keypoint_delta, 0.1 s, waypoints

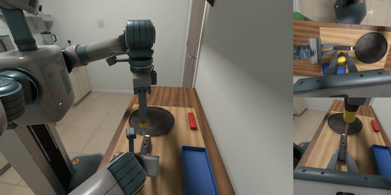R -23 455 346, 10 71 70, 99 0 -15, 29. L -19 290 388, 0 100 0, -7 0 100, 29. Base. Camera 505, -1 49 87, 100 2 0

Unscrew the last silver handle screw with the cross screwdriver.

R500499501529502493471502501 L501500501516500468483500534 B500500500
